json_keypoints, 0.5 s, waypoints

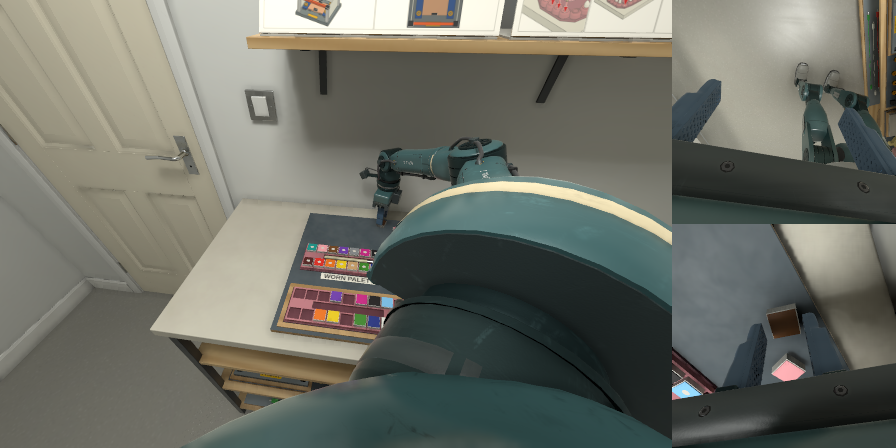R 366 -673 46, 1 1 -100, 21 -98 -1, 35. L 347 350 357, 0 0 -100, 0 -100 0, 110. Base. Head -52 41. Camera 81 -66 590, 47 -59 -66, -78 -62 0
{"right": {"points": [365.0, -674.5, 166.3, 360.5, -646.5, 46.5, 372.1, -700.2, 46.1]}, "left": {"points": [346.7, 350.1, 476.6, 347.2, 285.0, 356.6, 346.9, 415.0, 356.6]}, "base": [0.0, 0.0, 0.000], "head": [-0.902, 0.720]}

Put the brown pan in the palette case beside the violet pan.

{"right": {"points": [364.9, -674.9, 152.5, 360.1, -647.2, 32.7, 371.4, -701.0, 32.4]}, "left": {"points": [346.9, 349.9, 476.6, 347.3, 284.9, 356.6, 347.1, 414.9, 356.6]}, "base": [-0.1, -0.1, 0.000]}
